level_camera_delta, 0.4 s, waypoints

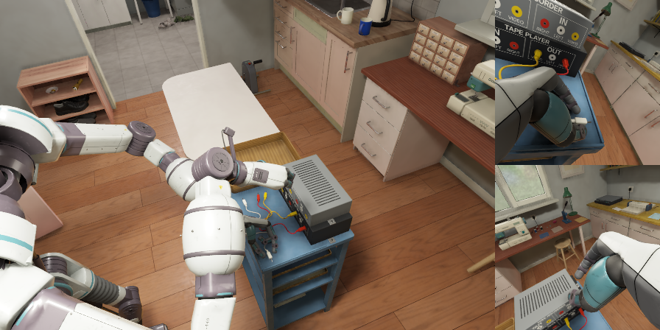R 46 711 653, 28 75 60, 91 0 -42, 12, tips 21 35 153, 23 81 155, 9 54 93. L -1 1095 619, 33 57 -75, -91 -3 -42, 12, tips 21 -35 153, 23 -81 155, 9 -54 93. Base. Camera 1113, -5 71 70, 100 7 0

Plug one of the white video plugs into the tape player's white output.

R500499500500500500501t500500500i499500500m499500499 L500505500500499500500t500500500i500500500m500500500
